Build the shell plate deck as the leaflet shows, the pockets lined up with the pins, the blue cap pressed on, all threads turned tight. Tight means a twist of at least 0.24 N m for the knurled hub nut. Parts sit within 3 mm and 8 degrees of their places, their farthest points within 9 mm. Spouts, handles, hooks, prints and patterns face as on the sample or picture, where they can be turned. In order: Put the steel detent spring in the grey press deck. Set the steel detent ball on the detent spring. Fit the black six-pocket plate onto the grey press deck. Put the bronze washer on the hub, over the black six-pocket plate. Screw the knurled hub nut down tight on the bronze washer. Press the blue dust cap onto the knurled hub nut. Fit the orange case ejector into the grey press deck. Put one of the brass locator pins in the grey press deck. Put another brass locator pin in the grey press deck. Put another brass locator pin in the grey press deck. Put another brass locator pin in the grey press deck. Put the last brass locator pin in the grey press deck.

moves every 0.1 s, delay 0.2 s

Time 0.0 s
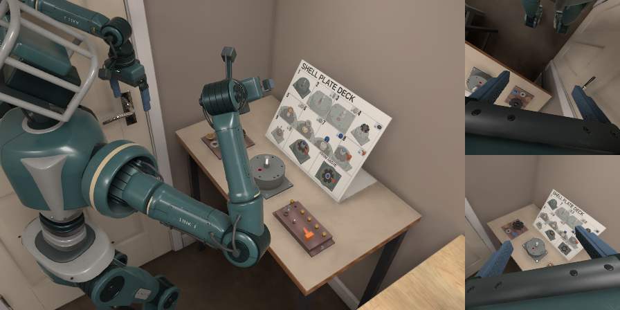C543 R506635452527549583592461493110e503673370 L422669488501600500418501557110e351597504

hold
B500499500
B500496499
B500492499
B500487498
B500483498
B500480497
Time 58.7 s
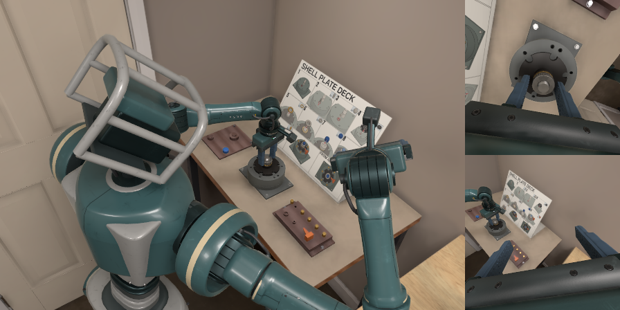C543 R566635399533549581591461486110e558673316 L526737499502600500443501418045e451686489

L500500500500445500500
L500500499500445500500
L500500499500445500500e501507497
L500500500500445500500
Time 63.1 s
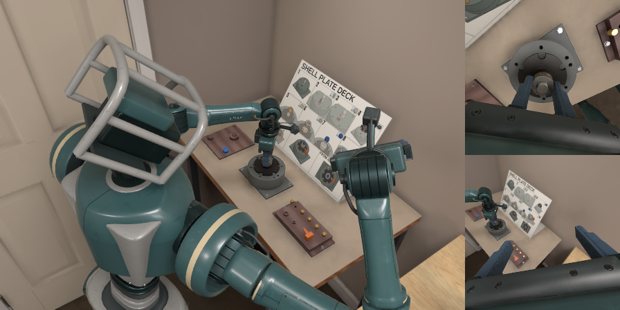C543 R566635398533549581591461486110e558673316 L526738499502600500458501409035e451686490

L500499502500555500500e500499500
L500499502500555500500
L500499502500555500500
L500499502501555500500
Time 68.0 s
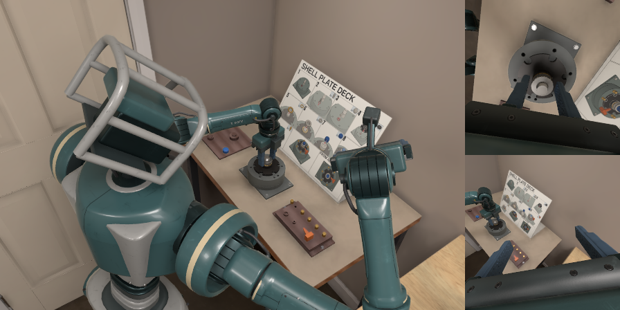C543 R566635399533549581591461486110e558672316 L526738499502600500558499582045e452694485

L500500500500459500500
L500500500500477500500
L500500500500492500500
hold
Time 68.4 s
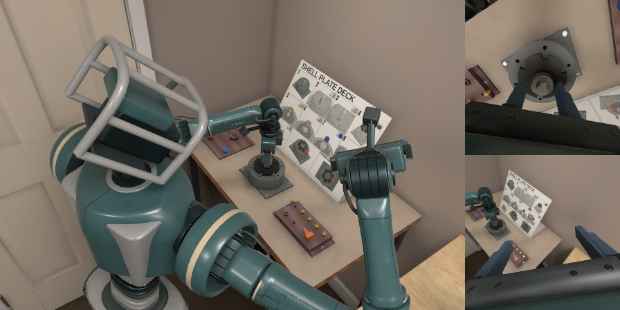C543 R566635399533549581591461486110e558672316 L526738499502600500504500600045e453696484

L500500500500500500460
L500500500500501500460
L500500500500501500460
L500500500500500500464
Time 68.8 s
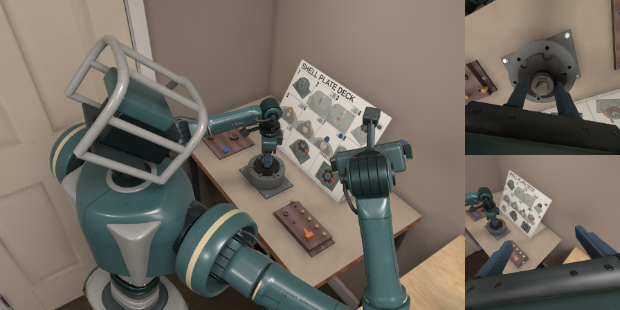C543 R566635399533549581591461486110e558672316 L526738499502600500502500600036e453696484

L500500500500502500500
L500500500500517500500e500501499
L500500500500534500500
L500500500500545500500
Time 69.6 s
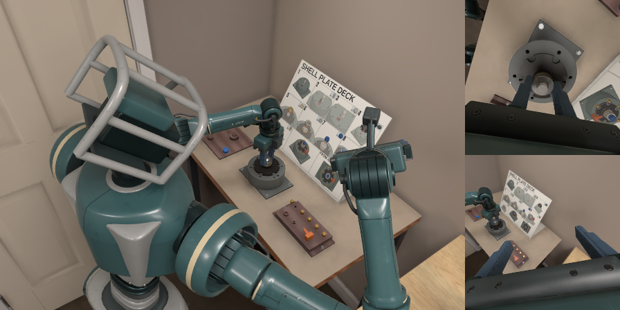C543 R566635398533549581591461486110e558673316 L526738499502600500577498564035e452693485

L500500501500555500500
L500500501500555500500
L500500501500555500500
L500500501500555500500
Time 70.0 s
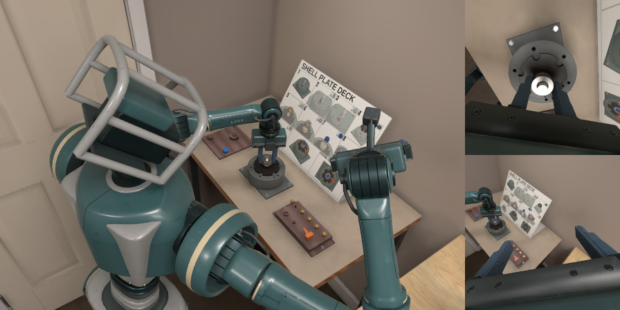C543 R566635398533549581591461486110e558673316 L526738499502600501599498486035e452691487

L500500501500555500500
L500499502500555500500
L500499502500555500500e499498501
L500499502500555500500
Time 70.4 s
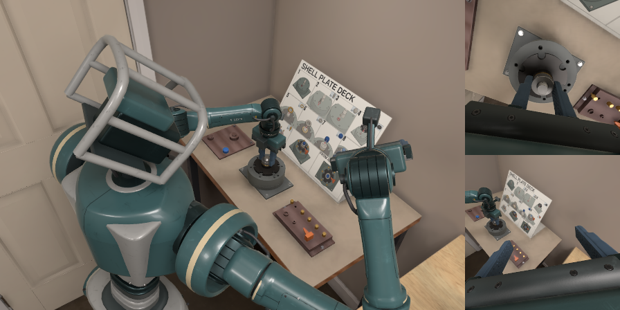C543 R566635398533549581591461486110e558673316 L526738499502600501547500412035e451688489

L500499502500555500500
L500499502500555500500
L500499502500555500500
L500499502500555500500
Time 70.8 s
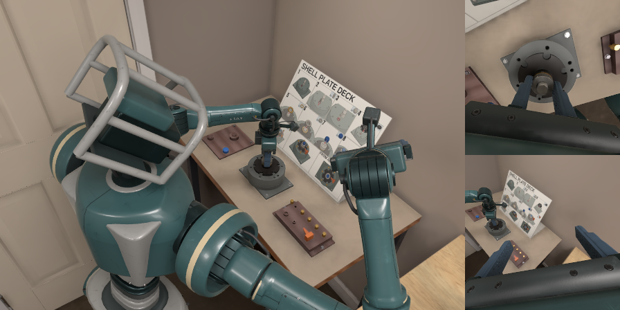C543 R566635398533549581591461486110e558673316 L526738499502600501476501403035e451687489

L500499502500555500500
L501499501500555500500
L501499501500557500500
L501499500500557500500
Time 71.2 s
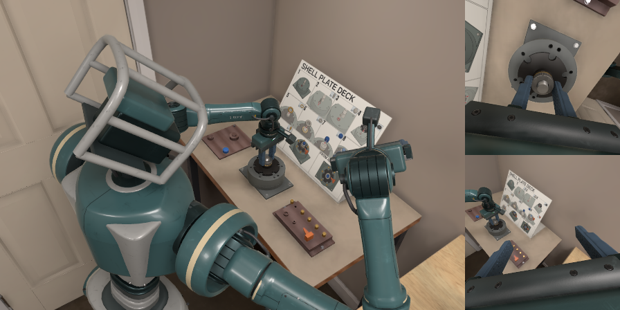C543 R566635399533549581591461486110e558673316 L526738499502600501413502451036e451684490

L500499500500556500500
L500499499500556500500
L500500500500556500500
L499500500500550500500
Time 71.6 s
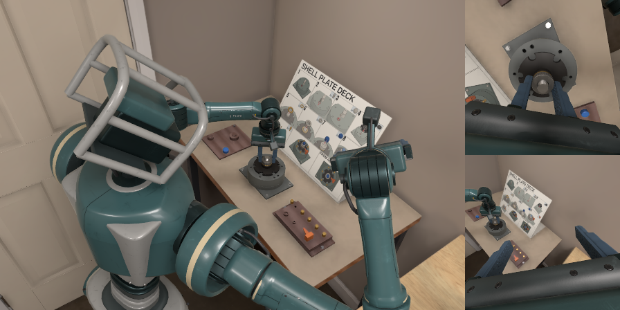C543 R566635399533549581591461486110e558673316 L527738499502600501405502532036e451682491

L499500500500543500500
L499500501500525501500
L499500501500510501500
hold
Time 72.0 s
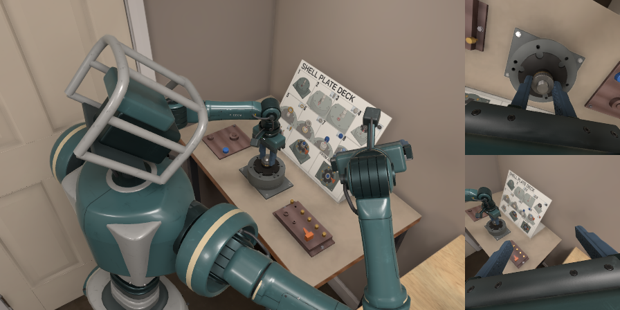C543 R566635399533549581591461486110e558673316 L527738499502600500438501579035e451681491

hold
L499500501500509500500
L499500501500515500500e499503500
L498500501500512500500
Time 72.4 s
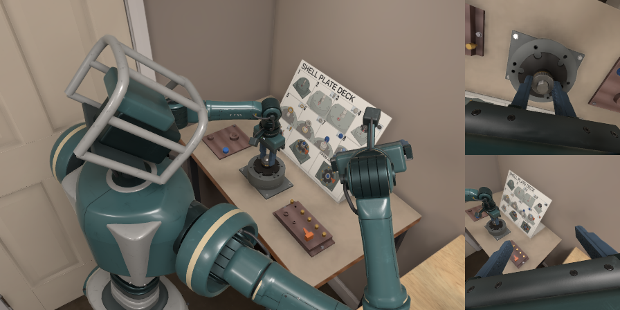C543 R566635399533549581591461486110e558673316 L527738499502600500443501582035e451681491

hold
hold
L499500502501508501500
L499500502501515501500
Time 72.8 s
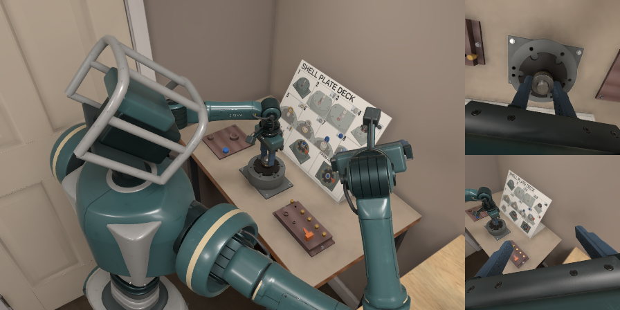C543 R566635399533549581591461486110e558672316 L527738499503600500453501588035e451682491

L499500502500511500500
hold
hold
L498500502501508500500
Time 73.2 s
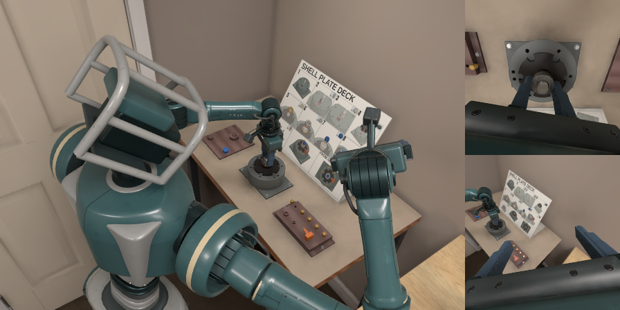C543 R566635398533549581591461486110e558672316 L527738499502600500465501594035e451682491

L498500502501515500500
L499500502500512501500
hold
hold
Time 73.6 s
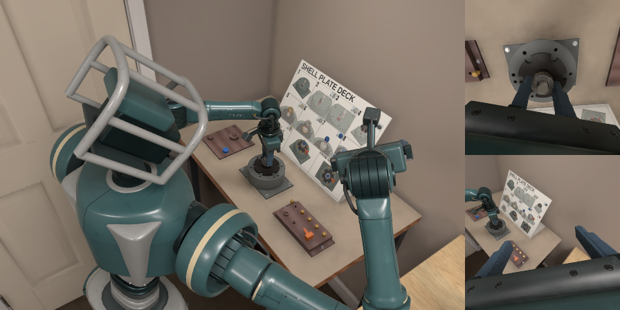C543 R566635398533549581591461486110e558672316 L527738499502600500478501598035e451681491

hold
L499500502501502500510
L499500502501502500509
hold
hold
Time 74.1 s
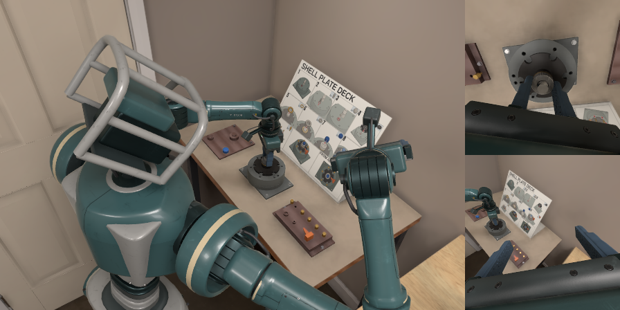C543 R566635399533549581591461486110e558672316 L526738499502600500479500598040e451681491

L500498500
L500496500
L500491500
L500485500
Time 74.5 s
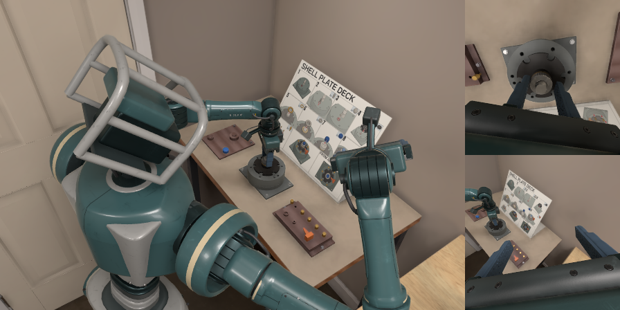C543 R566635399533549581591461486110e558673316 L526737499502600501480500598044e451681491

L497484502500493498496
L493487505500480495500
L488493509500470492500
L483498512499464490500
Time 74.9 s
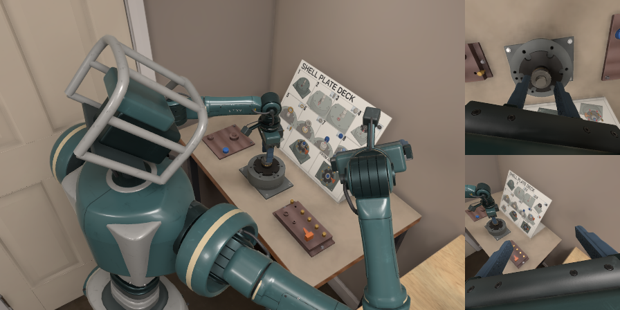C543 R566635398533549581591461486110e558673316 L525731500504600501472500596040e447679494

L481501514497461488500
L481502514496460488500e461515514
L481504514494460488500
L481505514493461488500
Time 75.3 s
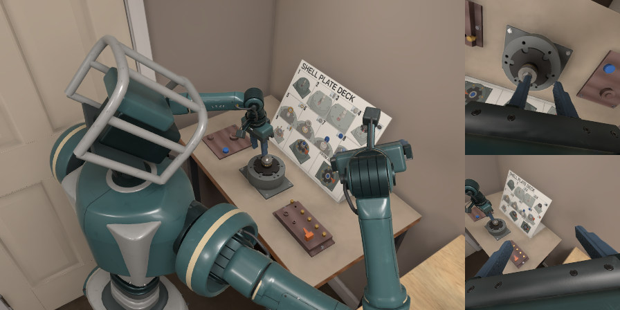C543 R566635399533549581591461486110e558673316 L518730505519598504427512567040e431683502

L481506514492461488500
L481506514490461487500
L481506514489462486500
L482506515488462486500
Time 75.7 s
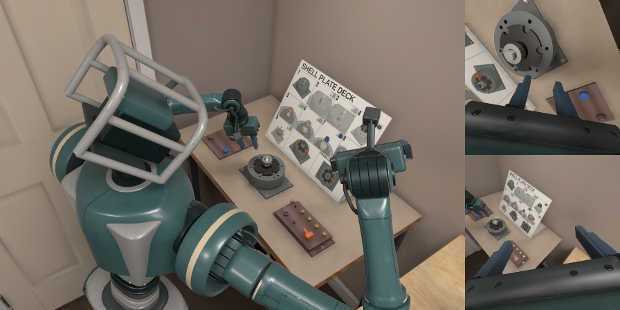C543 R566635399533549581591461486110e558673316 L510732512534594509406533513040e414689504

L482507514487463485500
L482507514485464485500
L482508514484465485500
L483508515483465484500
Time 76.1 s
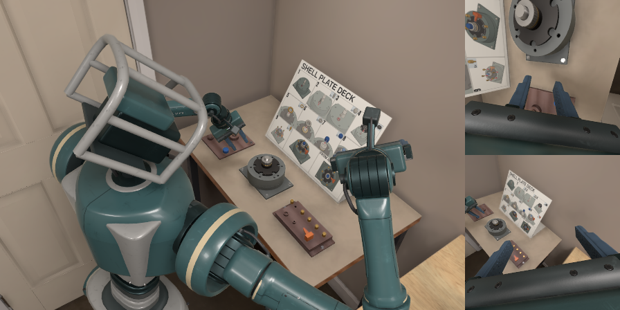C543 R566635399533549581591461486110e558673316 L501735518549586514425549455040e399695503

L483509515482466483500
L483510515481468483500
L484511514479469483500
L485512514478469482500
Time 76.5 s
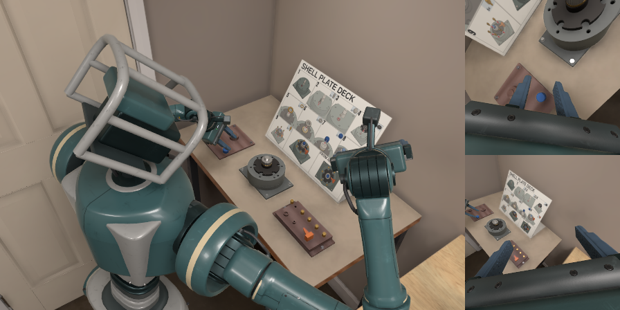C543 R566635399533549581591461486110e558673316 L493739525562576520478541412040e385701498

L488513513480472483500
L492514511482477485500
L496512508486483488500
L500508504491489492500
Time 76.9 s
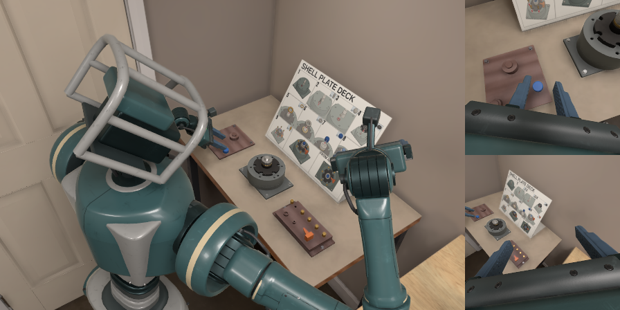C543 R566635399533549581591461486110e558673316 L488743530570566525520515403040e377706493

L501504502495494496500
L501502500
hold
hold
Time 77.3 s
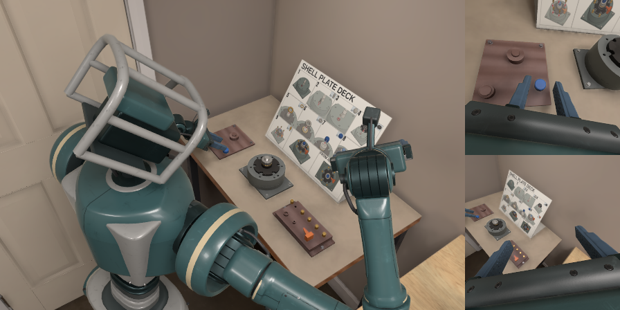C543 R566635399533549581591461486110e558673316 L487746532574562527535499406040e377708491

L500500500500500500500
L502503501
L504508502
L506511502
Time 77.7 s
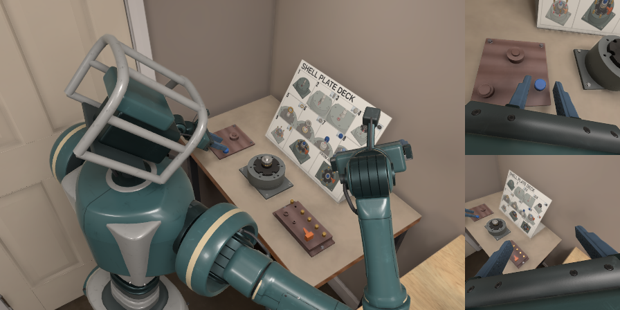C543 R566635399533549581591461486110e558673316 L488747532574562527535499406040e377709491

L507514503
L507513502
L504509502
L502504501
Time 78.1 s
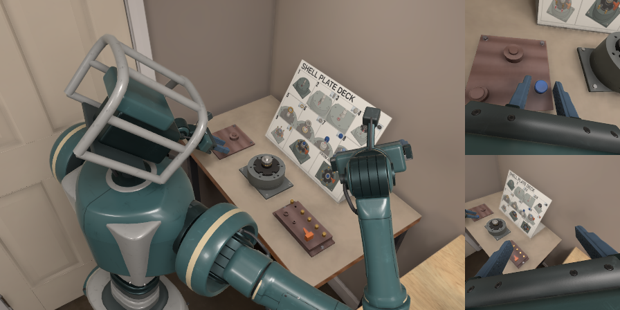C543 R566635399533549581591461486110e558673316 L491752534574562527535499406040e381712490

hold
L500501500
L500500500500499500460
L500500500
